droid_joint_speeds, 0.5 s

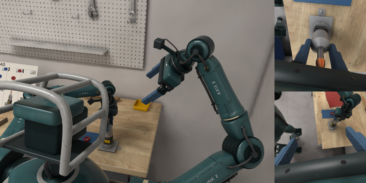R joints 123 48 -55 92 -46 100 -29, 321 -155 491, 15 67 -73, 94 12 31, 110. L joints 106 18 -102 73 -73 88 138, 535 75 134, 0 -1 -100, 100 -8 0, 41. Torso joints 390. Base. Camera -321 -284 811, 86 22 -46, 27 -96 4

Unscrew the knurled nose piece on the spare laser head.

[0.00, 0.00, 0.00, 0.00, 0.00, 0.00, 0.00, 0.00, -0.04, 0.01, 0.07, 0.01, -0.06, 0.04, -0.69, 0.54, 0.000, 0.000, 0.000, 0.000]
